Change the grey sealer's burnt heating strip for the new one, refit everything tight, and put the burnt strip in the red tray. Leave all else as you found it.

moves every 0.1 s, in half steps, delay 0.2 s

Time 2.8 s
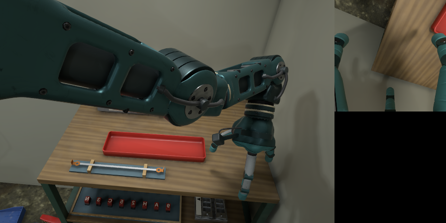C539 R550616349500600500520500598148t500416653i573542653m427542653e504544325

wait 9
R499498503500498500500
R497494512503490501500t500506500i495497500m505497500
R494486525503478501500t500512500i490494500m510494500
R488476543505464502500t500511500i490494500m510494500
R485466559506450504500t500509500i491495500m509495500
R477456572506436504500t500506500i491495500m509495500
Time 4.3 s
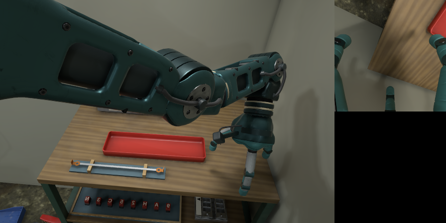C539 R550615351499600501513499599139t500422653i567539653m433539653e503544326

R471446577505426502500t500505500i491495500m509495500
R464440576503420503500t500505500i491495500m509495500
R462436572501418502500t500507500i491495500m509495500
R462432566500416500500t500508500i491495500m509495500
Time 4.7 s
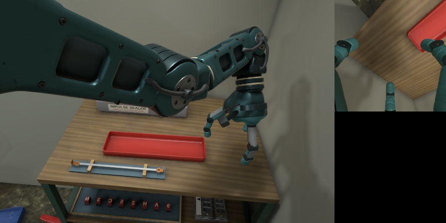C539 R545606365496600504470495595114t500432653i556532653m444532653e497545331

R463432558497416499500t500508500i490494500m510494500
R465430553497418497500t500508500i490494500m510494500
R470430551498418496500t500508500i490494500m510494500
R476432548501420497500t500508500i489494500m511494500
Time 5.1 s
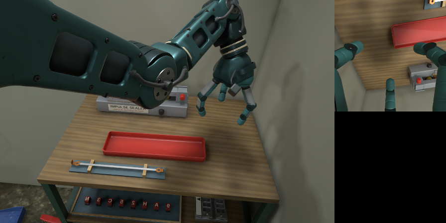C539 R538592379494600501421495561092t500441653i545526653m455526653e490546337

R480434548504420498500t500509500i489494500m511494500
R478436549506420499500t500512500i489494500m511494500
R476440544509420500500t500512500i489494500m511494500
R474450534506430499500t500513499i495497499m505497499
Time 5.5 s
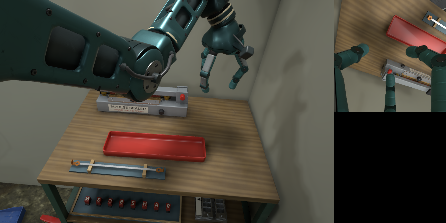C539 R532578390497600498400497507066t500452653i533519653m467519653e485545340

R473462523504442498500t500513499i495497499m505497499
R475474513500456496500t500504499
R481484506500468496500t500508497i486492494m514492494
R490492502499484498500t500501500i499500500m501500500
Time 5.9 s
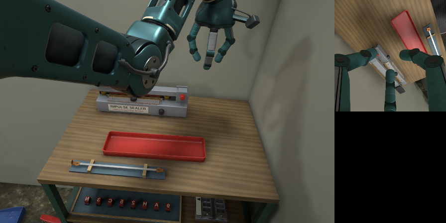C539 R527567398498600500410498457041t500468652i523514652m476514652e485544341

Rt500502501
Rt500501502
Rt500503501
Rt500510496i487493494m513493494 B501500501
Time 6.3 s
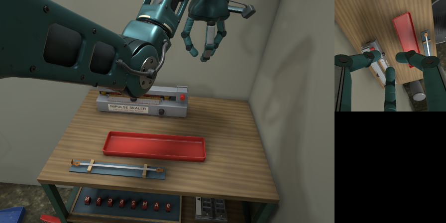C539 R525565399500600500417500444031t500472652i519511651m481511651e484545341

Rt500503499i497498499m503498499 B506500511
Rt500499500i503502501m497502501 B515500528
R498502505t500496502 B524501547
Ri505503502m495503502 B529502557
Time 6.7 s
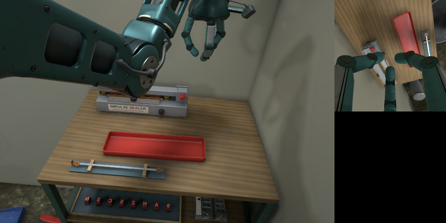C539 R524565399500600500417500444019t500479650i514508649m486508649e483545343

B529502557
R495502504 B525501545
B516500528
R503494488
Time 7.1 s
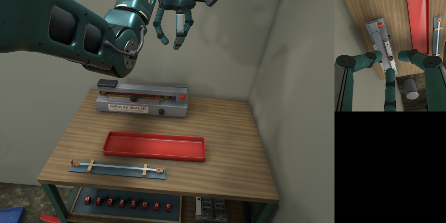C539 R503565422500600500427500432033t500475652i521512652m479512652e472545358

R508494488
hold
hold
R498502505
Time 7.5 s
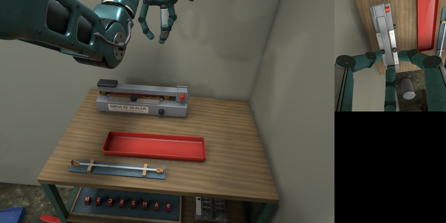C539 R496565428500600500430500428033t500475652i521512652m479512652e468545363

hold
hold
hold
hold
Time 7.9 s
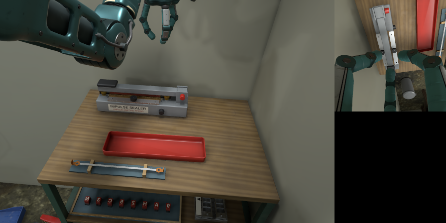C539 R496565428500600500430500428033t500475652i521512652m479512652e468545363

hold
hold
R499506503
R500518500e500518500
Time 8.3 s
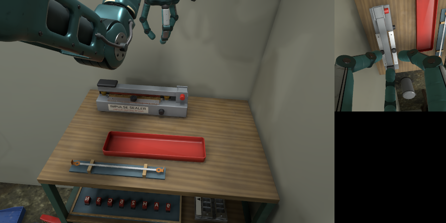C539 R496565427500600500430500428033t500475652i521512652m479512652e468545363

R499532498e500534500
R499544498e500544500
R500554500e498548496
R500552500e499546498
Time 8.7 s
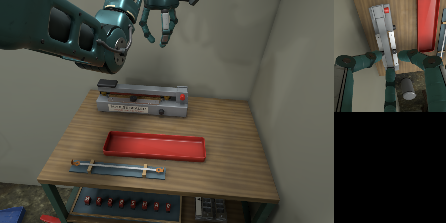C539 R496569427500600500430500428033t500475652i521512652m479512652e468548363

R500544500e500544500
R500542500e501542502
R500544500e500544500
R500544500e500544500
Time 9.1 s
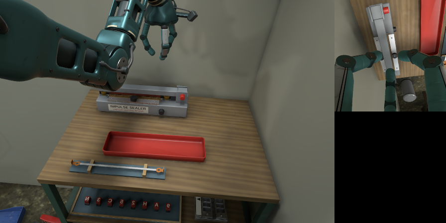C539 R496579428500600500430500428033t500475652i521512652m479512652e468558363

R500542500e500544500
R500542500e500544500
R500542500e500544500
R500538500e501540502
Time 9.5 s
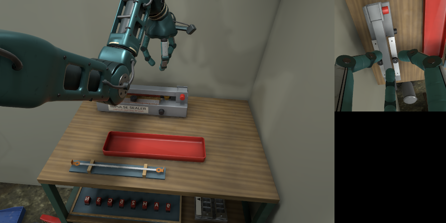C539 R496588428500600500430500428033t500475652i521512652m479512652e468567363

R500526500e502534504
R500512500
R500502500
hold
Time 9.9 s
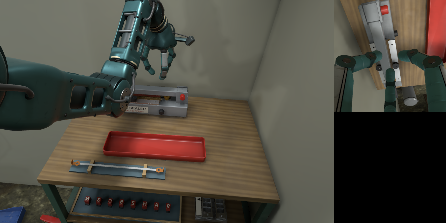C539 R496596428500600500430500428033t500475652i521512652m479512652e468576363

hold
hold
R515510495500508500500
R533520492500516500500
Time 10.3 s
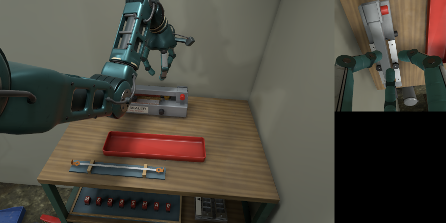C539 R496596428500600500430500428033t500475652i521512652m479512652e468576363

R553530487500526500500
R563534485500530500500
R567536483500532500500
R561534484500530500500
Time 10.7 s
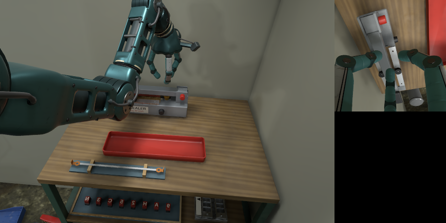C539 R502600426500600500423500436033t500475652i521512652m479512652e470577362

R547526488499522498500
R532518492501516497500
R514508498
hold
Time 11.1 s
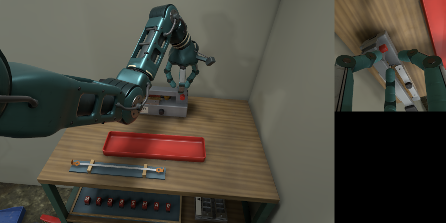C539 R515607423500600499412499453033t500475652i521512652m479512652e475577360

R500500500500500500500
hold
R500502500
R500514500
R500530500
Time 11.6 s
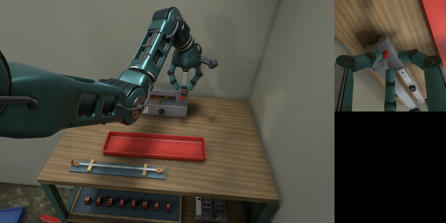C539 R517608422500600500410500457033t500475652i521512652m479512652e476577360

R498540501
R498540501
R498534501
R500524500500500500500
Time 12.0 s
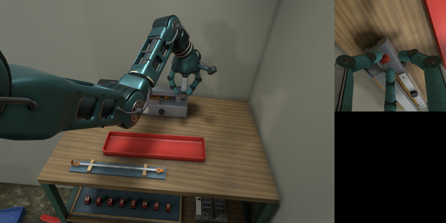C539 R517614422500600500410500457033t500475652i521512652m479512652e475578358

R500514500
hold
R501502502
Rm499501501
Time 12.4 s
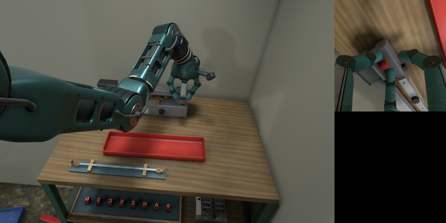C539 R517618422500600500410500456033t500475652i521512652m479512652e475580357

hold
Rt500502500i498499500m501499500
Rt500508500i493496500m507496500
Rt500510500i491495500m504497500
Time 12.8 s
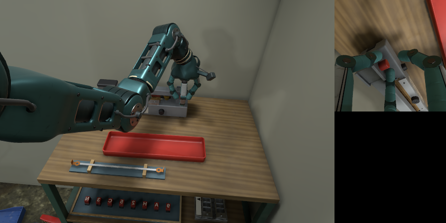C539 R517618422500600500410500456033t500475652i521512652m479512653e475580357

Rt500504500i496498500m504497500
Rt500504500i496498500m505497500
Rt500504498i495497497m507496497
Rt500509496i489494494m513493493
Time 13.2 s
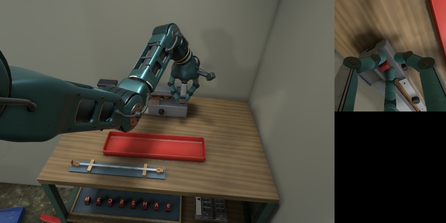C539 R517618422500600500410500456020t500482653i515508652m483510653e475580357

hold
Rt500506497i496498498m509495495
Rt500507496i498499499m510494494
Rt500509496i498499499m512493494
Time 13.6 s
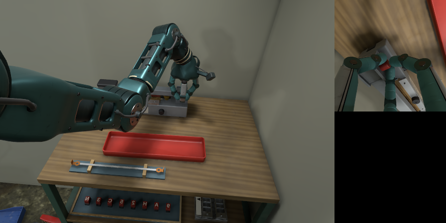C539 R517618422500600500410500456010t500484652i505503647m485509652e475580357

Rt500510495i496498498m513492493
Rt500511495i496497497m515491492
hold
hold
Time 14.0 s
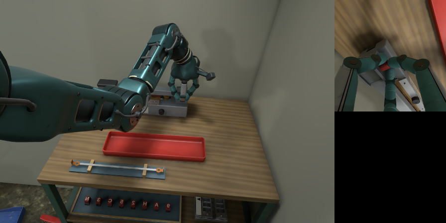C539 R517618422500600500410500456008t500484652i503502646m485509652e475580357

R501500482
R499500463
R496500451t500509496i501500500m512493493
R496500451t500507497i503501502m509494495
R498500451i502501501m509494495
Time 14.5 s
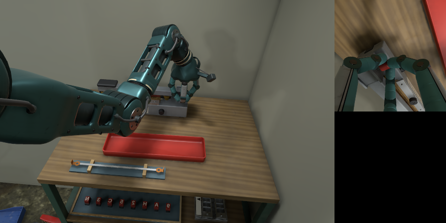C539 R517618419500600500410500457007t500484652i503502646m485508652e474583355

R499496454m509494495
R508484470t500504498i504502502m505496497
R518474487m505496497
R528478505m505496497
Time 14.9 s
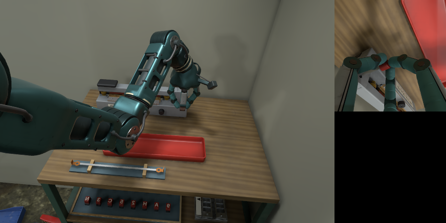C539 R516618409500600500410500457009t500484652i505503647m485509652e473589348

R537494514m505496497
R547520523
R555544526
R564562526t500505498m506495497
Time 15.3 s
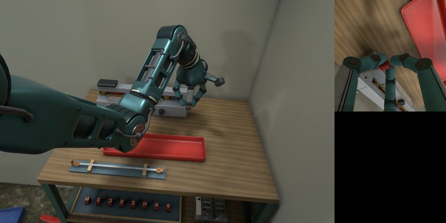C539 R521614408500600500410500457012t500484652i508505649m485509652e477586350

R568568529t500506497i498499499m508494496
R565568528t500507497i496498498m510493495
R555564524t500509496i495497497m511492494
R535554515t500510495i495497496m513492493
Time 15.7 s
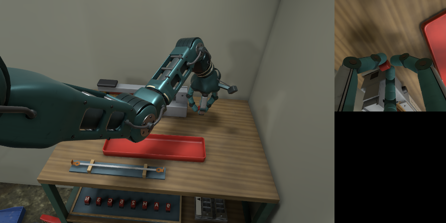C539 R534626414499600499410499457012t500484652i508505649m485509652e483580352

R514542507t500511494i495497496m514491492
R503524503i497498498m514491492
R500508500t500509496i500500501m511492494
Rt500506497i503502502m509493495
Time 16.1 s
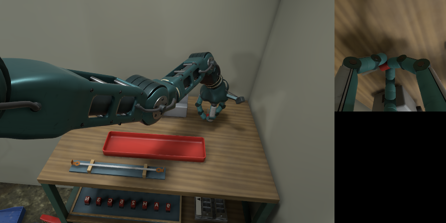C539 R542637417499600499410499457008t500484651i503502645m485509652e489572356

Rm509493495
Rt500505498i501501501m507495497
Rt500502499i499499499m502498499
Rt500500499m499500500
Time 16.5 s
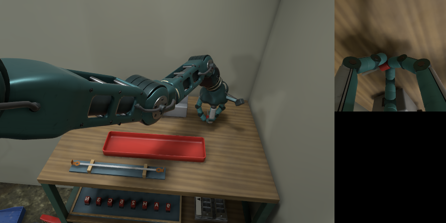C539 R542638417500600500410500457010t500484651i505503647m485509652e489572356

Rt500499500i500500499m499501500
Rt500499500i501501500m499501500
Rt500498500i503501500m498501499
Rt500495500i507504502m496502499
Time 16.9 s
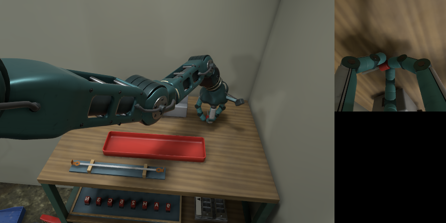C539 R542638417500600500410500457011t500482651i504502646m483510652e489572356

Rt500494500i511506504m496502500
Rt500496501i512507505
Ri509505504
Ri506504503
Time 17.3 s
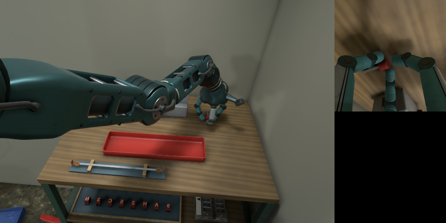C539 R542638417500600500410500457024t500477652i512507649m480512652e489572356

hold
hold
R500478500t500494500i506504500m495503500
R500456500t500488500i511506500m490506500
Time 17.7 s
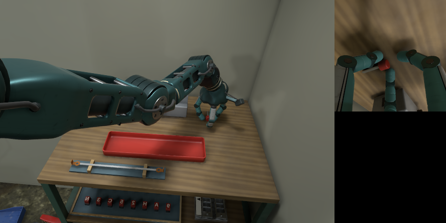C539 R542638417500600500410500457031t500476652i520511652m479512652e489572356

R500444500t500485500i514508500m487507500
R500442500
R500438500
R498438501
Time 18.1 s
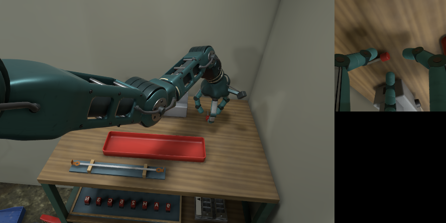C539 R542629417500600500410500457056t500463652i531518652m469518652e488573355

R487436506
R473434512
R450438520
R429446528
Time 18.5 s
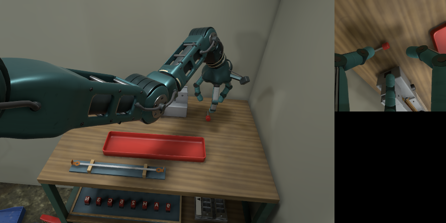C539 R541616418500600500410500457063t500460652i535520652m466520652e488572356

R414462532
R406476534
R402486531
R402490531
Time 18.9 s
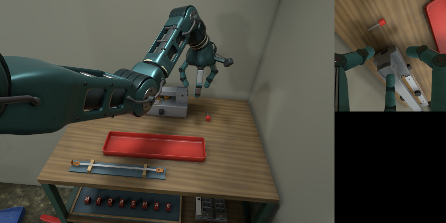C539 R525606424500600500410500457064t500460652i535520652m465520652e482571361

R401496529
R399500528
R400504525
R401508523
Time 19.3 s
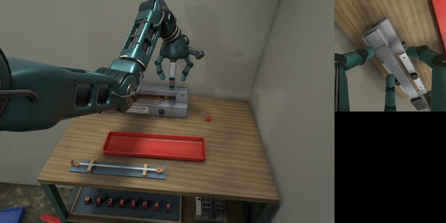C539 R505604430500600500410500457064t500460652i535520652m465520652e471573365

R406512520
R412514518
R432512515
R454508510
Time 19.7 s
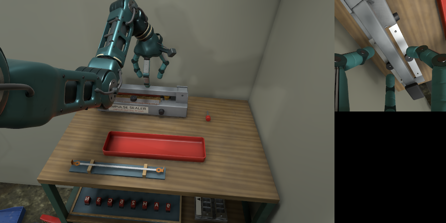C539 R484606435500600500410500457064t500460652i535520652m465520652e460573367

R478502505
hold
hold
R502516499
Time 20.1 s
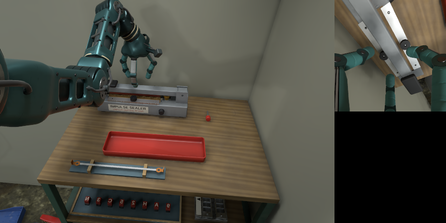C539 R476607437500600500410500457064t500460652i535520652m465520652e454573368

R503530501
R502540499
R501538502
R500534500
